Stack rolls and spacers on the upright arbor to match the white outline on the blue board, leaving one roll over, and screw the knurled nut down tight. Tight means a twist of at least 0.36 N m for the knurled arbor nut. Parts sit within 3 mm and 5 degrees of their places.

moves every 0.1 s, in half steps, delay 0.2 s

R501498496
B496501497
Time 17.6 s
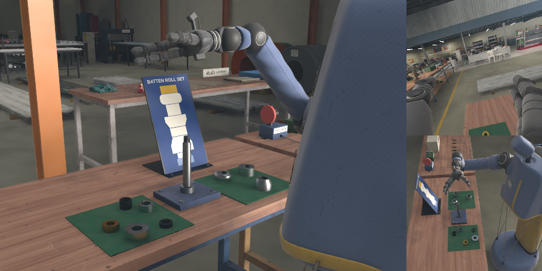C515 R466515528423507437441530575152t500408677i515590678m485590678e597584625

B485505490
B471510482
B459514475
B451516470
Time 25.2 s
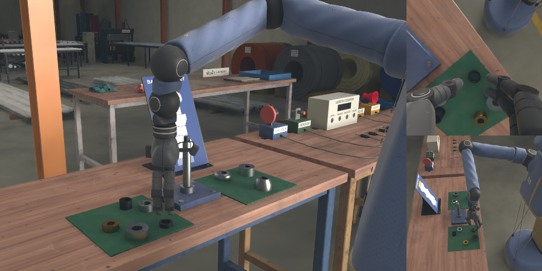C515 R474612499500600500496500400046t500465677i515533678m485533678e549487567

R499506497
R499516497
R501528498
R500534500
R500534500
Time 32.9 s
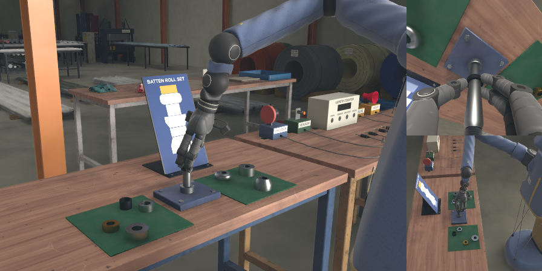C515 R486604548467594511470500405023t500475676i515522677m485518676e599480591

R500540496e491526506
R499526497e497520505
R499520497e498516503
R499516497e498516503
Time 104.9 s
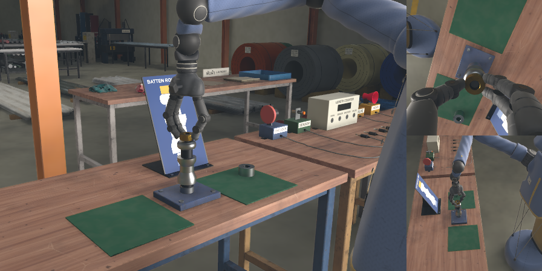C515 R486577548500600500416499554033t500471677i515526678m485527678e586471583

R499496497500498500500t500506498i500496499m500496499e499494497
R499496497500494500500t500501500i500499500m500499500e499486494
R499496497502486501500t500499500i500501500m500501500e502484494
R499496497502474501500t500498500i500503500m500503500
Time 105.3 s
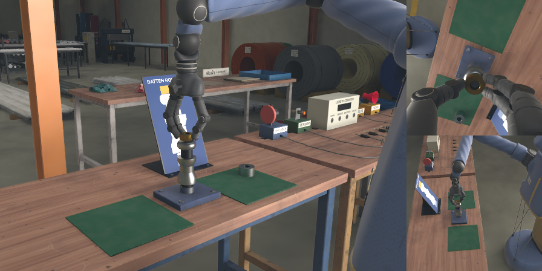C515 R486577548500600500415500553033t500471677i515526678m485527678e586469582

R501496498500456500500t500497500i500504500m500504500
R501498498500430500500t500496500i500505500m500505500e500488496
R501498498500414500500t500496499
R502496497500408500500i500503500e499482490
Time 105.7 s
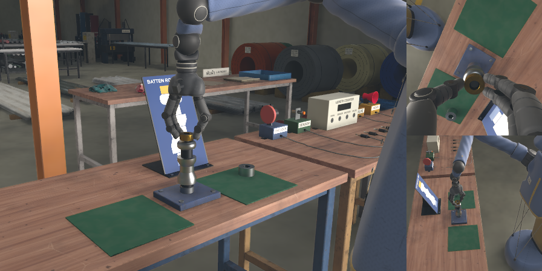C515 R486577548500600500404499529040t500467677i515529678m485530678e587466581

R501498498500408500500t500499500i500502500
R501496498500406500500e498482489
R499498497500406500500t500501500
R499496497502406501500
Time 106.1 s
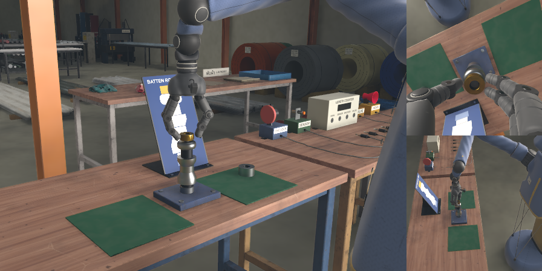C515 R486577549499600500409499459046t500464676i515533678m485533678e587461579

R499496497502404501500e495478485
R499496497501404498500
R499496497501404498500e494478484
R498498499500402500500
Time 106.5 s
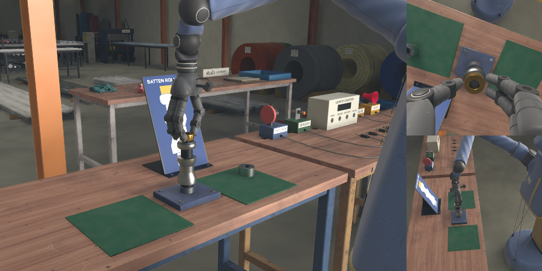C515 R486577549499600500459500409046t500465676i515533678m485533678e586456575

R499498497500402500500e497480486
R501498498500404500500
R499496497500404500500e495476482
R498496496500404500500
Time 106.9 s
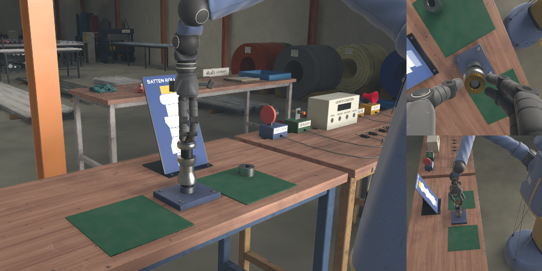C515 R485577549500600500533500405046t500465676i515533678m485533678e586451572

R499496494502402501500e494474480
R500498496502404501500
R500496496500404500500e494478480
R500496496500404500500
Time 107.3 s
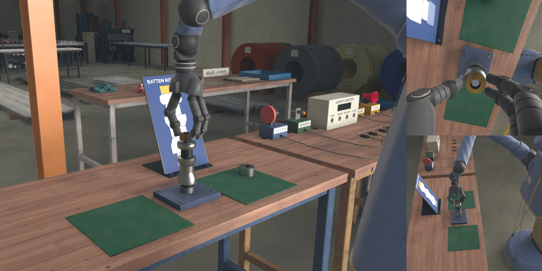C515 R485577548500600500588501453046t500465676i515533678m485533678e585444567

R500496496500404500500e492476476
R502496497500404500500
R502498497500404500500
R500498496500402500500e489476472
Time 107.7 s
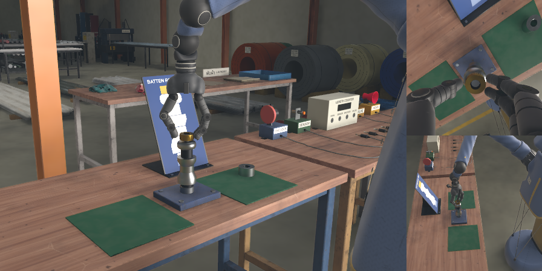C515 R485577548500600500597500525046t500465676i515533678m485533678e583438561

R500496496500402500500
R500496496500402500500
R502496497500404500500e489478472
R504498498500406500500
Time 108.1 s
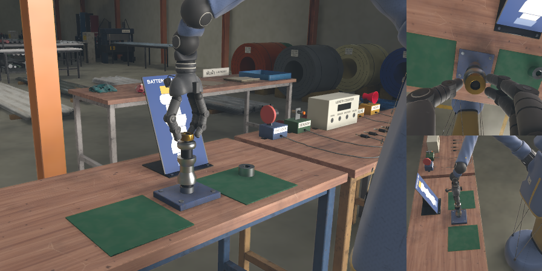C515 R485577548500600500554500584046t500465676i515533678m485533678e582432554

R501496498500408500500
R501496498500426500500e494498494
R499496497502462501500
R501498498
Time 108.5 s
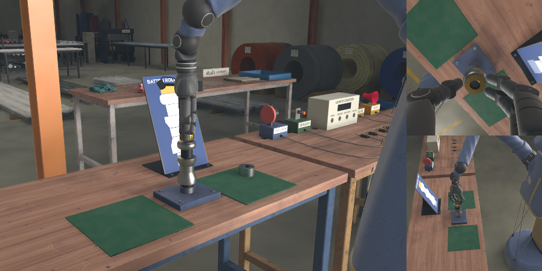C515 R485577548500600500486500599046t500465676i515533678m485533678e580428549

hold
hold
R499496494500502500500t500507500i500493500m500493500e499514513
R500498496500504500500t500501500i500499500m500499500e502520523
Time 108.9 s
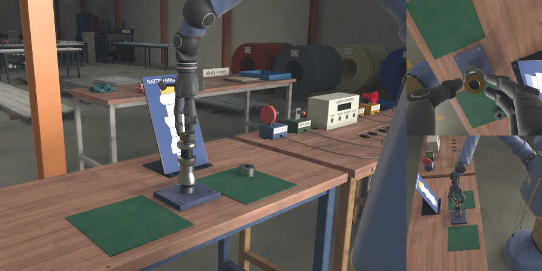C515 R486577548499600501476499597046t500465676i515533678m485533678e580428549

R501498498500506500500t500505499i500496499m500496499e503522525
R499498497500506500500t500505500i500495500m500495500e501522524
R499498497500508500500t500504500i500495500m500496500e501522524
R499498497500518500500t500498501m500501501e504530531
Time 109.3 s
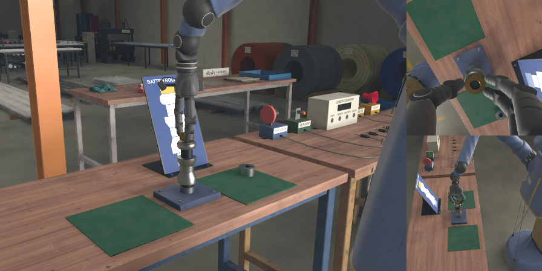C515 R485577548499600500479500598039t500469676i515530678m485530678e582431554

R499498497500550500500t500503499i500499499m500498499e509554553
R499498497500582500500t500507497i500497498m500495498
R501498498500596500500t500511497i500494498m500492498
R500498496500600500500t500510497
